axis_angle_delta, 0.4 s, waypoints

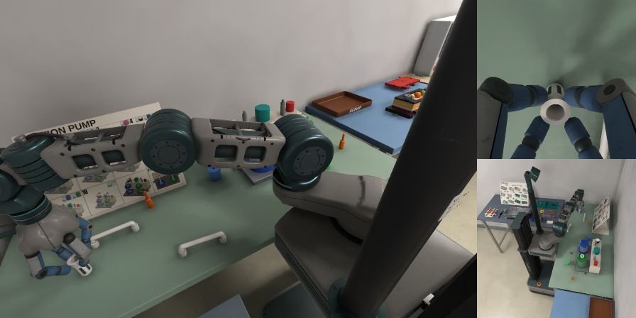R 321 643 63, 1 4 -100, 72 -69 -1, 34, tips 0 -27 157, 25 0 158, 0 27 157, -25 0 158. Base. Camera -130 376 534, 75 -30 -59, -43 -90 -9

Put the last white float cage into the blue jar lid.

position: 0.0 0.0 0.2; rotation: 0.18 0.91 0.37 0.4; gripper: 2.8; thumb: 0.0 0.0 0.0; index: -0.1 0.0 -0.1; middle: 0.0 -0.6 0.0; ring: 0.1 0.0 -0.1
base: 0.0 0.0 0.0
